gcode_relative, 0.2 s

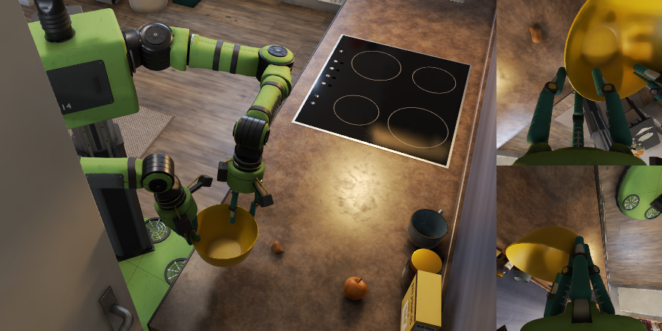R 483 164 133, 10 20 -97, -47 -86 -22, 7. L 463 290 146, 14 -18 -97, 57 -79 23, 46. Camera 1130 57 1095, -63 24 -74, 36 93 0

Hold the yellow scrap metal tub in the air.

T1 G91 G1 X0.0 Y0.0 Z0.0 A0.0 B0.0 C0.0 S0.0
T2 G91 G1 X-1.1 Y13.2 Z27.1 A0.0 B0.0 C1.5 S49.0
